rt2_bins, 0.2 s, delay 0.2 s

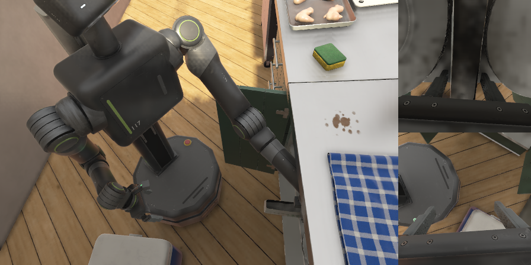R 232 -197 116, 14 32 -94, 95 -31 4, 110. L 652 179 19, 6 4 -100, 55 -83 0, 60. Camera 641 -169 959, -49 31 -82, 71 69 -16

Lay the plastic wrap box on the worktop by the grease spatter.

0 128 128 128 128 128 128 0 128 128 128 128 128 128 209
